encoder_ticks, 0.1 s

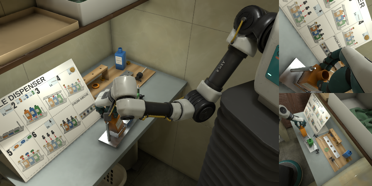R joints 24 0 91 -38 -100 32, 473 -338 147, -26 -17 -95, 64 -77 -3, 29, tips 15 25 124, 24 68 125, 6 70 125, -10 43 56, -22 42 51. Torso joints 449. Base. Camera 655 328 808, -33 -70 -63, -91 42 0
2326,2048,3087,1621,909,2410,29,15,25,124,24,68,125,6,70,125,-10,43,56,-22,42,51,449,0,0,2048

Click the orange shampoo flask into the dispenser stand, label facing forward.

2326,2049,3086,1623,909,2411,14,16,30,123,23,65,124,6,67,124,-10,43,57,-22,42,52,449,0,0,2048
